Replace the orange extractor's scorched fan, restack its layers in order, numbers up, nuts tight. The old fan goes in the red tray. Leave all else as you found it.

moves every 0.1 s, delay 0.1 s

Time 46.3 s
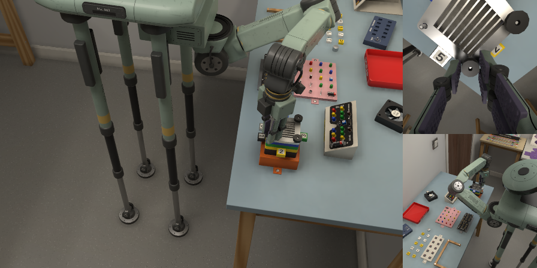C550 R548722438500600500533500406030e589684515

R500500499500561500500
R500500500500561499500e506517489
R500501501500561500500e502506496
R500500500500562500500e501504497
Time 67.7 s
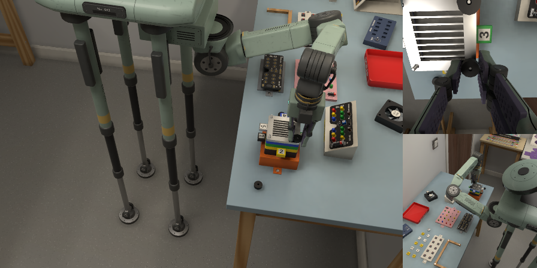C550 R566723435500600500600500490022e593694514

R500500500500442500500
R500500500500438500500e488472513
R500500500500438500500e491480510
R500500500500437500500e494488505
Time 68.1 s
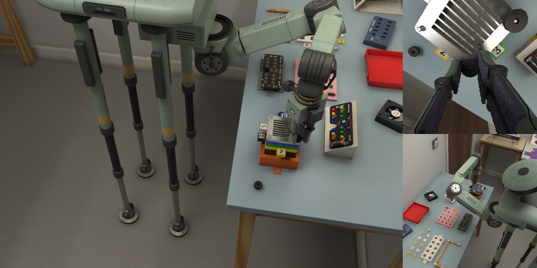C550 R566722434500600500572500569022e589684518

R500500500500437500500e499498502
R500500501500438500500e501502500
R500500501500437500500e501501500
R500500501500438500500e500500501
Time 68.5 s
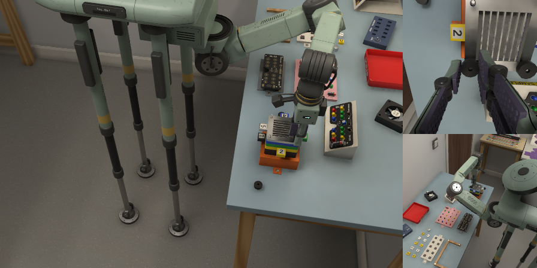C550 R566722434500600500490500600022e589684519

R500500501500438499500e499499501
R500500501500437499500e498497502
R500500501499438500500e500499501
R500500501499438500500e502502500
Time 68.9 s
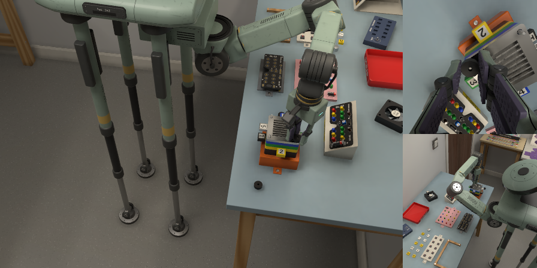C550 R566722434500600500416500555022e589683519

R499500501500438500500e500500500
R499500500500437499504e499499500
R499500500500438499500e500501499
R499500500500439500500e501501499
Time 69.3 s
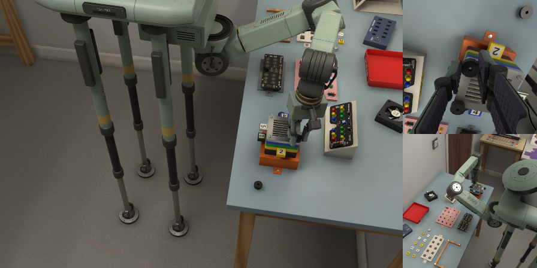C550 R566722435500600500405500468022e589684519

R499500500500439500500e499498501
R499500500500437500500e500501500
R499500500500437500500e501503499
R499500500500438500500e500499500
